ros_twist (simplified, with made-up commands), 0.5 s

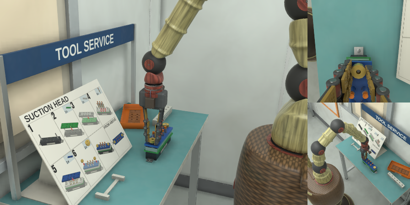R 514 19 87, -1 0 -100, 99 16 -1, 25. Base. Camera 45 985 605, 41 -85 -34, -90 -44 3

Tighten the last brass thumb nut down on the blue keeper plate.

twist: {linear: {x: -0.001, y: -0.001, z: 0.000}, angular: {x: -0.02, y: 0.00, z: -2.24}}
gripper: {position: 0.021}
cmd_vel: {linear: {x: 0.000, y: 0.000}, angular: {z: 0.000}}
